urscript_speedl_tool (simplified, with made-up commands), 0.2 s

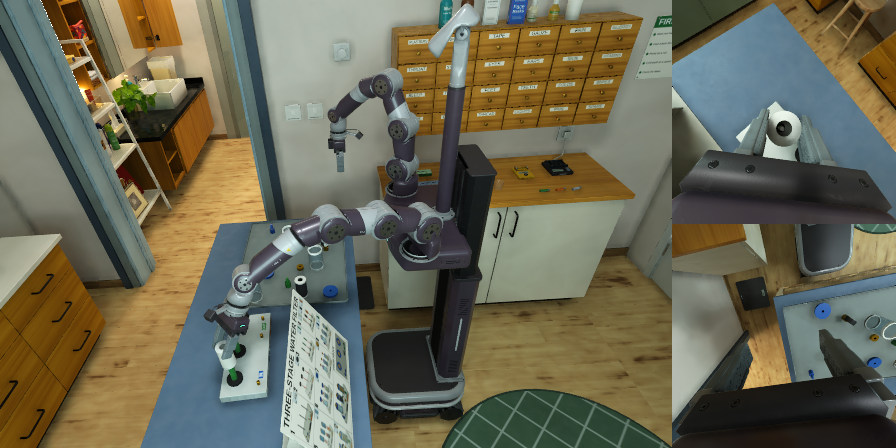R -31 810 1554, 0 100 0, 2 0 -100, 94. L -378 924 697, -39 85 -36, -69 0 73, 41. Base. Camera 1111, -4 59 81, 100 6 0

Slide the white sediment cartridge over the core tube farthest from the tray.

right: speedl(in_tool([0.000, 0.000, 0.000, 0.00, 0.00, 0.00]), a=5)
right: rq_move(0)
left: speedl(in_tool([-0.007, -0.001, -0.006, 0.00, 0.00, 0.00]), a=5)
left: rq_move(159)
set_base([0.000, 0.000, 0.00])
